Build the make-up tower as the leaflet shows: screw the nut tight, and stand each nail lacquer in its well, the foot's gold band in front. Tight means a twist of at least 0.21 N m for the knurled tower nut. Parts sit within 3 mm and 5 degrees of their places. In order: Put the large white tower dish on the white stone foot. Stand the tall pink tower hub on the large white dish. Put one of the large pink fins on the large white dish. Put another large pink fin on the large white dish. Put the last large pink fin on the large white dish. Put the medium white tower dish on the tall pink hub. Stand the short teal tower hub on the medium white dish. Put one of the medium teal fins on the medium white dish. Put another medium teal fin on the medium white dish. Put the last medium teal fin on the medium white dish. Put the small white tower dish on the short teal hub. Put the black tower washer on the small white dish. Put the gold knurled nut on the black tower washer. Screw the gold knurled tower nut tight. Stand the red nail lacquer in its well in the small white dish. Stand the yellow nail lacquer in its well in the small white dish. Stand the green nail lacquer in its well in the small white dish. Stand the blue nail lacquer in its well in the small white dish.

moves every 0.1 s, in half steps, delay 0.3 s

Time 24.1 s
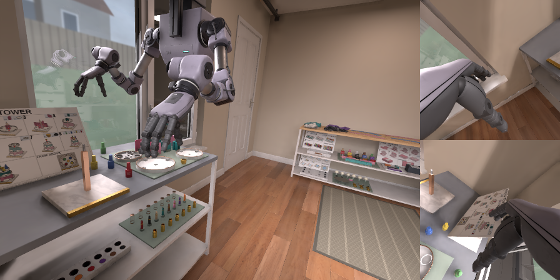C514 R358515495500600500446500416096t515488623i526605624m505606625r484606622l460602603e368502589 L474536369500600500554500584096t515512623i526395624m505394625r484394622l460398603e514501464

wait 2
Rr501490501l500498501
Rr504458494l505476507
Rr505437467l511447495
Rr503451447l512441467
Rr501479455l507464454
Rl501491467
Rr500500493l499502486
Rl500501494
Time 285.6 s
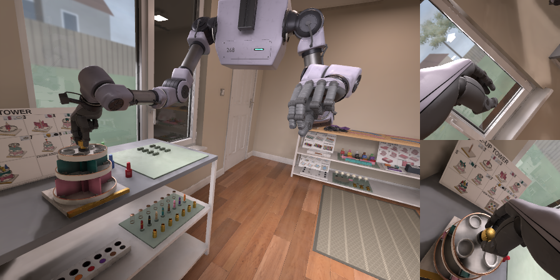C514 R398549407501600500410501543030t514524624i522568626m505568625r488543556l472540551e469508466 L548514347467582454569554547015t515468624i522438625m505438625r489460566l473462560e614516448

R501500502498374501500t501500500r500497506l500499505
R501500502497376500500m500501501r500498506l500499505
R500498500499378498500r500499505l500499504
R498498501499378498500l500499503
R498498501499374498500r500500502
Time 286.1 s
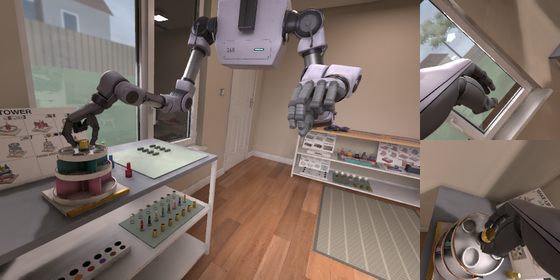C514 R398549408500600501421500439034t515522624i523571626m505571625r489540561l473539555e462514490 L548514347467582454569554547015t515468624i522438625m505438625r489460566l473462560e614516448

R498500501498376497500l500500501
R498498501499376496500l500500501
R497498500499378496500t500501500i500497500m500498500
R497496500500378497500t500504501i499493500m500495500
R500496500500380497500t500504501m500495500
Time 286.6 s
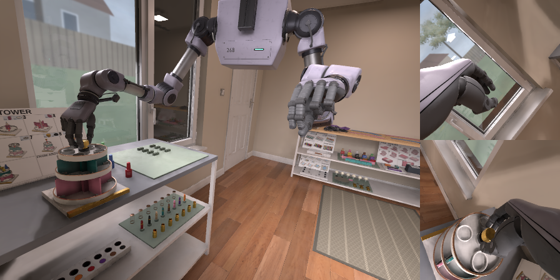C514 R399550408499600501519501402034t515522624i523571626m505572625r489540566l473538559e441504492 L547514347467582454569554547015t515468624i522438625m505438625r489460566l473462560e614516448

R503494500499412496500t500505500m500495500
R504496502502448496500t500503499i500496499m500499499
R501498502503488498500t500509497i500495498m500498498r500500498l500500498
R502500499502522499500t501514496i499492498m500496498r500500497
R500500500500564500500t501516496i499492498m500495499r500500497l500500497
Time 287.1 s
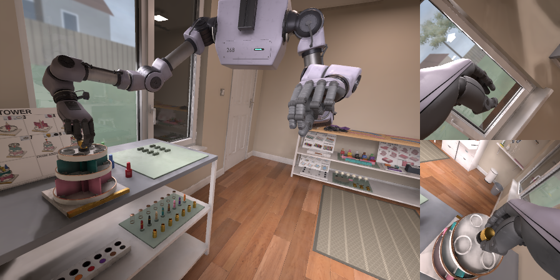C514 R398549408500600498590500456025t515525625i522566626m505566626r489540566l473538560e434489467 L547514347467582453569554547015t515468624i522438625m505438625r489460566l473462560e614516448

R500500500500600500500t502521494i499489497m500493498r500500497
R502500499500620500500r500500497l500500498
R502500499499626498500t503519494m500492497r500500497l500500498
R500500497499624498500t503517495m500494498r500501497l500500498
R500500497497626500500t503515496i499491497r500501497l500501498
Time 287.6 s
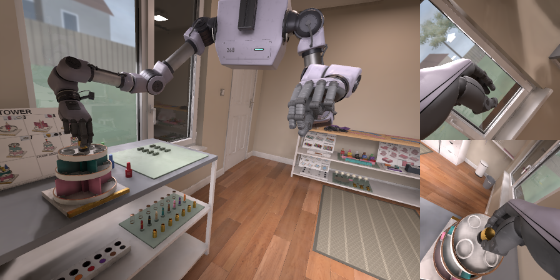C514 R398550408499600500560501420022t514528624i522565626m505564624r489540562l473538556e438501486 L547514347467582454569554547015t515468624i522438625m505438625r489460566l473462560e614516448

R500500497498628501500t503513497m500495499l500501498
R500500497501628502500t503513497i499492498m500496499r500501498l500501498
R500500497501626502500t503512497i499493498l500501498
R499500498501624502500t503511497r500501499
R499500498501626502500t503510498r500501499l500501499
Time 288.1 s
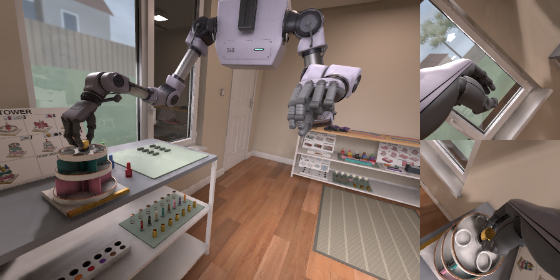C514 R398549408501600500455500411022t514527624i522564625m505565625r488541557l473539553e457513494 L547514347467582454569554548015t515468624i522438625m505438625r489460566l473462560e614516448

R500500497503624500500m500496499
R500500497503628500500i499494499
R500500497504626499500
R500500497504626499500
R500498497504620499500t502507499i500495499m500497499
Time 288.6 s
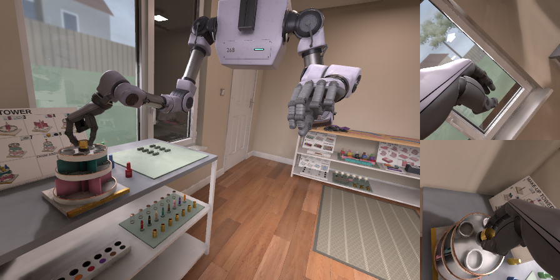C514 R398550408501600498400501499023t515527624i522564626m505565625r488543556l472540551e469511472 L547514347467582453569554547015t515468624i522438625m505438625r489460566l473462560e614516448

R502498499504586499500t501502500i500499500m500499500
R502498499504548499500t500499500i500501500m500499500
R503500500503510500500m500500499
R503500500502480499500t500499500i500501500
R503502500502436499500t500499500m500500499
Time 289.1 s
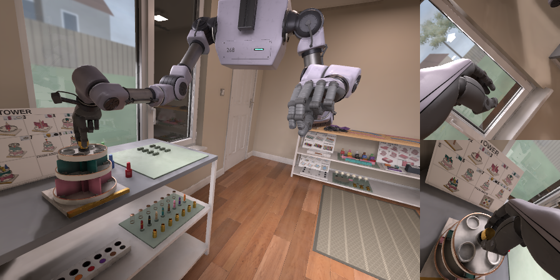C514 R398549408500600499440501580024t514526625i522565626m505566625r488543556l472540551e462497452 L547514347467582453569555547015t515468624i522438625m505438625r489460566l473462560e614516448

R502502499500398500500t500497500i500503500m500502500
R503502500500378500500t500496500i501506499m500505500r500499503l500499502
R501500502500378500500t501497500m500505500r500499505l500498505
R498498501498376501500i500502499m500503500r500499506l501498505
R500498500498374501500t501500500m500500501r500499506l500499505
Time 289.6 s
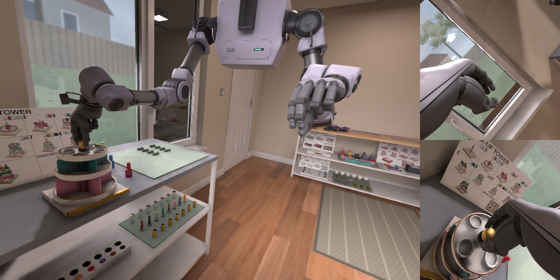C514 R398550407501600500410501543029t514524625i522568626m505568625r488543556l472540551e469508466 L548514347467582454569554547015t515468624i522438625m505438625r489460566l473462560e614516448

R501500502498374501500m500499500r500499505
R500500500497374500500m500499500l500500503
R498498501497374500500r500499502
R498498501499374498500
R498498501499374498500
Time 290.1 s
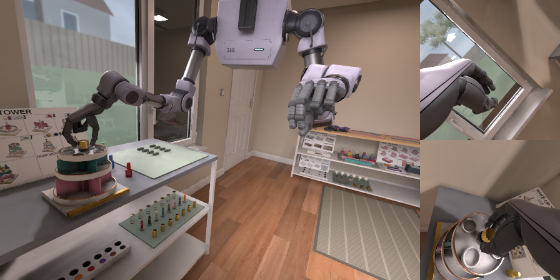C514 R398550407500600501420500439035t515522625i523572625m505572625r489541565l473538558e462514489 L548514347467582454569554547015t515468624i522438625m505438625r489460566l473462560e614516448

R498498501498376497500
R498498501498376497500
R498498501498376497500t500502500i500499500m500498500
R498498501500376497500t500506500i500496500m500495500
R499496498500382497500
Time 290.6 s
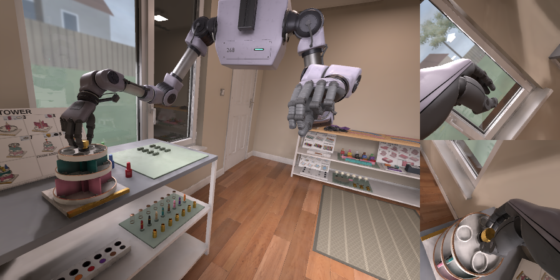C514 R398550408499600501518501402034t515522625i523572625m505571625r489540566l473538560e441504492 L547514347467582453569554547015t515468624i522438625m505438625r489460566l473462560e614516448

R502494499500414497500t500505500i500496500m500495500
R504494499500448497500t499500500i500496500
R504498502503476498500t500507498i500498500m500498499
Rt501519494i500494498m500494497r500500498l500500498
Rt503528491i499490497m500491496r500500497
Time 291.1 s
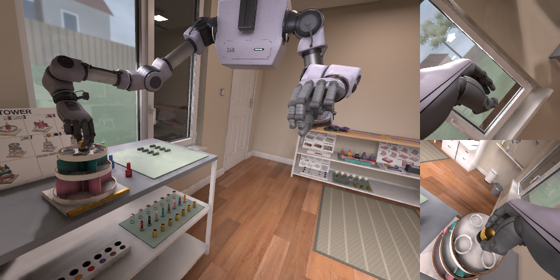C514 R398549408499600499590500456025t515526625i522567625m505566625r489540566l473538560e434489467 L547514347467582453569555547015t515468624i522438625m505438625r489460566l473462560e614516448

R503500500500500500500t503524492i499491497r500500497l500500497
Rm500491497r500500497
Rt503522493r500500497l500500498
R503498498502502499500t503520494i499492498m500492497r500500497l500500498
R503498498502512499500t502519494i499493498r500500497l500500498
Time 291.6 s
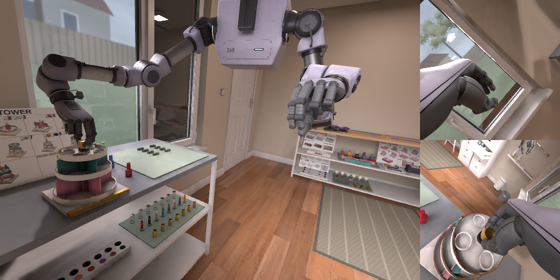C514 R398550408500600499592500462022t515528624i522565625m505565625r489540563l473538557e434488465 L547514347467582453569554547015t515468624i522438625m505438625r489460566l473462560e614516448

R502500499500530500500t502518495i500494499m500493498r500501497l500500498
R502500499500566500500t502517495m500494498l500501498
R502500499500602500500t502516496r500501498l500501498
R502500499499620498500t502514496i500494498m500495498r500501499l500501498
R503500498497626500500t502513496i500495498r500501499
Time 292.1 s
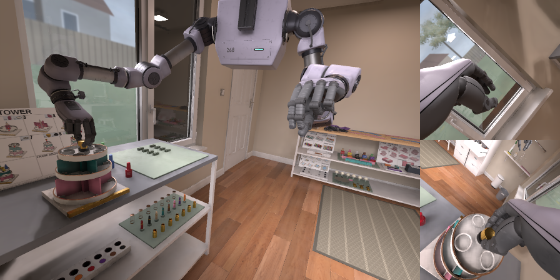C514 R398549408499600500586501449022t515528624i522566625m505564625r488540558l473538554e435493473 L547514347467582454569554547015t515468624i522438625m505438625r489460566l473462560e614516448

R503500498497626500500t502512497i500496499m500496499r500502499l500501499
R502500496497624500500t502513497i500495499m500495498
R500500497497626500500t502517495i499494498m500493497l500501499
R500500497498626501500
R500500497501626502500m500494498
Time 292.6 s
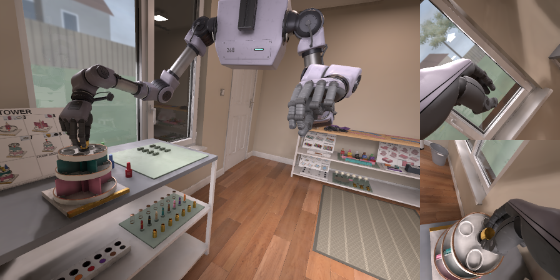C514 R398550408500600501498501400023t515528624i522566625m505565625r488543556l472539551e447508496 L547514347467582454569554547015t515468624i522438625m505438625r489460566l473462560e614516448

R499500496501624502500t503518495i499493499m500493498
R499500496501628502500t503519494i499492498m500492497
R498500497502626503500
R498500497504626502500t503518495
R499500498503624500500i499493498m500493498
